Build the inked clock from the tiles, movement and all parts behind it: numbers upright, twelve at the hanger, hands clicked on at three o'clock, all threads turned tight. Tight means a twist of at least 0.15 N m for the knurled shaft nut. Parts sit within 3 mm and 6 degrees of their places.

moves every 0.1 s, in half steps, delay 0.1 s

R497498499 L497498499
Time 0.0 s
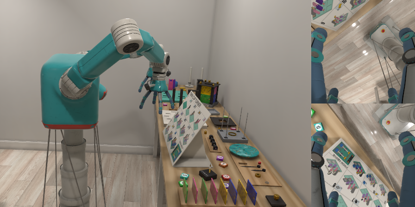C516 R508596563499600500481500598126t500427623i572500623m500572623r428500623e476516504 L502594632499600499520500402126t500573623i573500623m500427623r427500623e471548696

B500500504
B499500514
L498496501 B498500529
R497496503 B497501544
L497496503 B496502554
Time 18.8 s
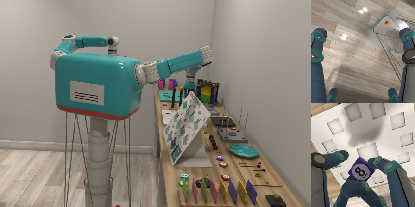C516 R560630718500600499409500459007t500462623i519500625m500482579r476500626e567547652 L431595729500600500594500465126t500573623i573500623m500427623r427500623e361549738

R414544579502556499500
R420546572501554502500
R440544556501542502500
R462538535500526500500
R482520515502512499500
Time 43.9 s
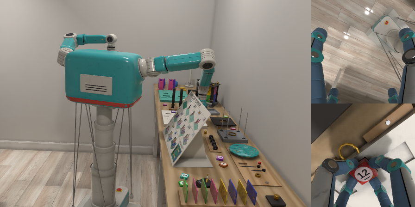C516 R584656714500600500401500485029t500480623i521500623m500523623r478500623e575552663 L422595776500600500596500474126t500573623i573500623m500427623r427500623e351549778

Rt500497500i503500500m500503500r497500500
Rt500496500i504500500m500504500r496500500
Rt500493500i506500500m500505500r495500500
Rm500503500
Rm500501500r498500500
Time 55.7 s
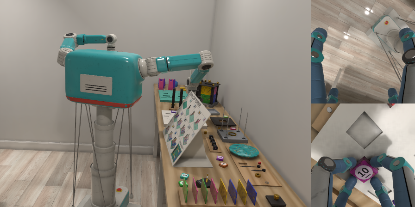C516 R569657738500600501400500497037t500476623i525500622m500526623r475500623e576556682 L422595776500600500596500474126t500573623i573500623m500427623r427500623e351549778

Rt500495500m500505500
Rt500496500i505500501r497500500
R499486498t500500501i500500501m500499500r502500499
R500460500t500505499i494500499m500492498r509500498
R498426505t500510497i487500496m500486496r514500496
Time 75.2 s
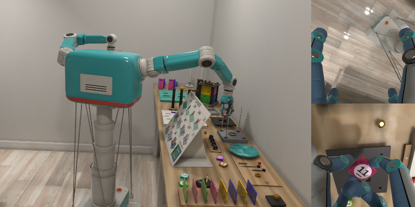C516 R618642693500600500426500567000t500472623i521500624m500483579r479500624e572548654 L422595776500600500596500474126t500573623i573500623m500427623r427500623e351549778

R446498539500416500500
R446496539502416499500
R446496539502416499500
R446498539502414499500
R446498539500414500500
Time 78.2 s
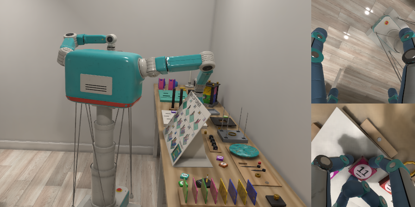C516 R580656728500600500502500400000t500472623i521500624m500483579r479500624e576556672 L422595776500600500596500474126t500573623i573500623m500427623r427500623e351549778

Ri503500500m500501505r497500500
Ri503500499m500502506r497500499
Ri503500499m500502506r497500499
Ri503500499m500503506r496500499
Ri505500500m500503506r495500500
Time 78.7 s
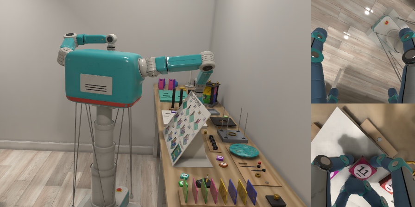C516 R580656728500600500502500400000t500472623i524500623m500484585r477500623e576556672 L422595776500600500596500474126t500573623i573500623m500427623r427500623e351549778

Ri505500500m500502505r495500500
Ri505500500m500502504r496500500
Rm500501503r497500500
Rm500501503
Rm500500503
hold
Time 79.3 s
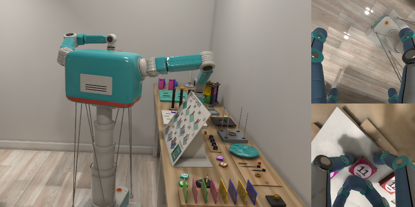C516 R580656728499600500502500400002t500472623i530500623m500487593r470500623e576556672 L422595776500600500596500474126t500573623i573500623m500427623r427500623e351549778

Rm500500503
Rm500500503
R500494500i498500500m500516518r502500500
R502472499m500541528
R506444504
R517416517
R530400534499502498500
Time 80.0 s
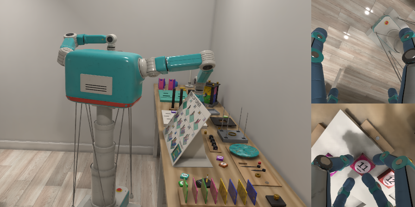C516 R581648729500600500502500400034t500472623i528500623m500520621r472500623e575553669 L422595776500600500596500474126t500573623i573500623m500427623r427500623e351549778

R546400549
R554406561
R558410566e498492552
R559410568
R559410568500502500500
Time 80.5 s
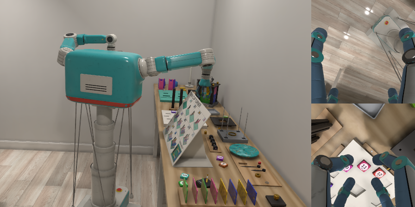C516 R593626742500600500501500400043t500472623i528500623m500528623r472500623e575551675 L422595776500600500596500474126t500573623i573500623m500427623r427500623e351549778

R557416562
R546430551
R532450535
R517472517
R506488504
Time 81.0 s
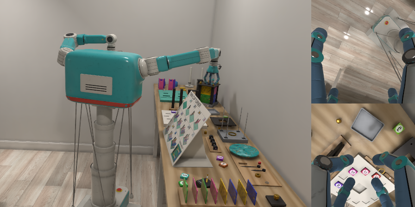C516 R606606757499600500501500400043t500472623i528500623m500528623r472500623e572550693 L422595776500600500596500474126t500573623i573500623m500427623r427500623e351549778

hold
hold
hold
B498500494
B493500484
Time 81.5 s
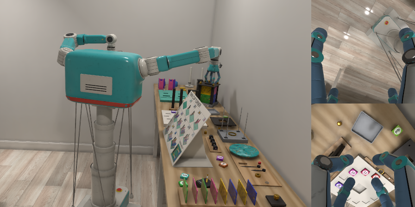C516 R606605758500600500500500400043t500472623i528500623m500528623r472500623e572550695 L422595776500600500596500474126t500573623i573500623m500427623r427500623e351549778

B488500471
R500496489 B484500460
R502496493 L500496496 B479499450
R501498497 B475498439
L502498499 B473497426
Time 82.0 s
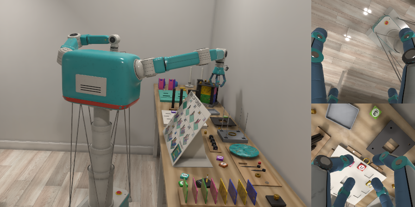C516 R611605725500600500487500401043t500472623i528500623m500528623r472500623e568550667 L430595768500600500592500461126t500573623i573500623m500427623r427500623e360549779

R500496494 B471496414
B468495404
R500498496500502500500 B467494397
B467492396
L500498500 B469490396
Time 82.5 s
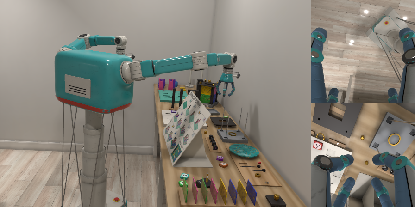C516 R609605662500600500463500407043t500472623i528500623m500528623r472500623e553550617 L445595749500600500580500440126t500573623i573500623m500427623r427500623e379549777

B471489397
B473488400
B475486408
R501496502 B478484417
B482482426
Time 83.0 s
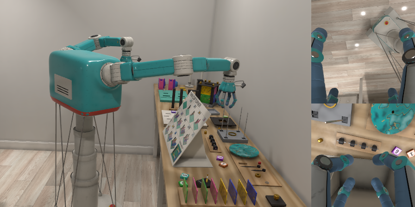C516 R596605611500600500443500418043t500472623i528500623m500528623r472500623e534550582 L455595731500600500565500424126t500573623i573500623m500427623r427500623e396549774

B485481435
R501500504 B489480446
L498498501 B494478459
R501498502
R503500503500498500500 L501498502
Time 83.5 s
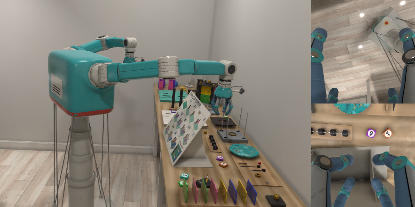C516 R585605582500600500432500427043t500472623i528500623m500528623r472500623e517550561 L462595721500600500553500415126t500573623i573500623m500427623r427500623e410549771

R500496506 L497498503
hold
hold
hold
hold
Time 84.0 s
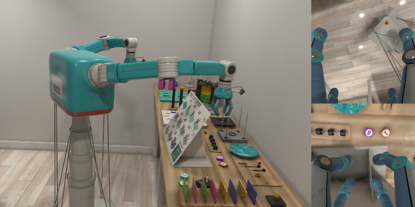C516 R585605582500600500432500427043t500472623i528500623m500528623r472500623e516550559 L463595721500600500552500415126t500573623i573500623m500427623r427500623e412549772

R498498501
hold
R497496497 B500500500
R493478494
R490454489500498500500
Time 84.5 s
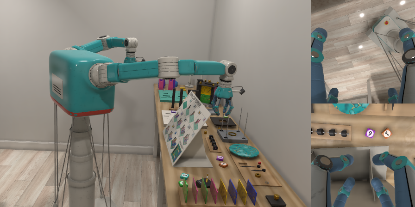C516 R586605583500600500433500426043t500472623i528500623m500528623r472500623e517550560 L462595722500600500553500415126t500573623i573500623m500427623r427500623e412549772

R476422470500496500500
R464396456500494500500 L496496495
R453408441500490500500
R438436425500486500500 L502498499
R426466408500484500500
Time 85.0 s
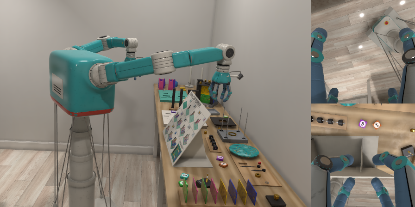C516 R575583570500600500438500421043t500472623i528500623m500528623r472500623e507543548 L463595722500600500553500415126t500573623i573500623m500427623r427500623e412549772

R418486400500482500500
R419502402500482500500 L496496500
R423516407500482500500
R435546422500484500500
R446580435500488500500e434512458
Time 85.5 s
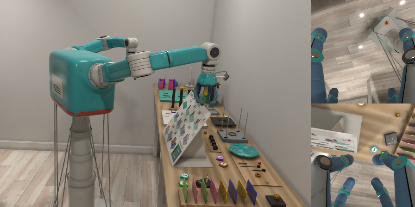C516 R554586545500600500452500413043t500472623i528500623m500528623r472500623e484544529 L463595722500600500553500415126t500573623i573500623m500427623r427500623e412549772

R457604448500490500500e446514469
R465614457500492500500e461508480
R470618464500494500500e477504489
R476618468500494500500e492506495 L498498501
R479620472e504504500
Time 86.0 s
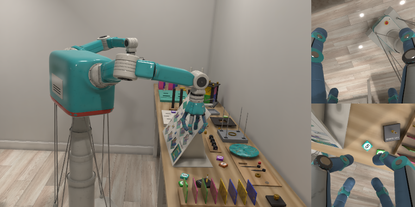C516 R544617533500600500458500409043t500472623i528500623m500528623r472500623e475546524 L462595722500600500553500415126t500573623i573500623m500427623r427500623e412549772

R481620477500496500500e519506506
R482604481
R489576487
R492544490500498500500
hold
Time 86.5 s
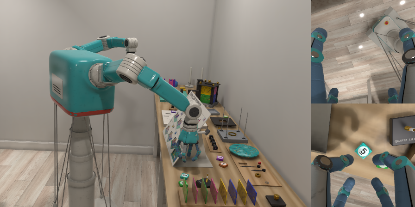C516 R541641529500600500460500408043t500472623i528500623m500528623r472500623e480547525 L462595722500600500553500415126t500573623i573500623m500427623r427500623e412549772

hold
R500496500
hold
R500504500
R499522503
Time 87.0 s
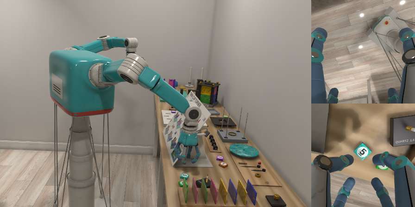C516 R541642528500600500461500408043t500472623i528500623m500528623r472500623e481548526 L462595722500600500553500415126t500573623i573500623m500427623r427500623e412549772

R499544503
R500566504501502497500
R500574504
R499562503
R500542500500500500500
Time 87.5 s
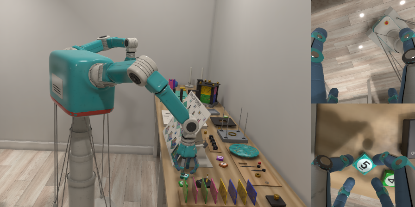C516 R541658530501600500460500408043t500472623i528500623m500528623r472500623e492551532 L463595722500600500553500415126t500573623i573500623m500427623r427500623e412549772

R498520501
hold
hold
R499496498
hold
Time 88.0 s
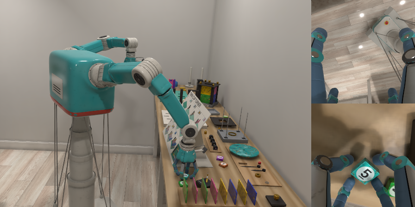C516 R541661530501600500460500408043t500472623i528500623m500528623r472500623e495552533 L462595722500600500553500415126t500573623i573500623m500427623r427500623e412549772

Rt500504500i495500500m500496500r506500500
hold
Rt500504500i495500500m500496500
Rt500504500i495500500m500496500r506500500
Rt500504500i495500500m500496500r506500500
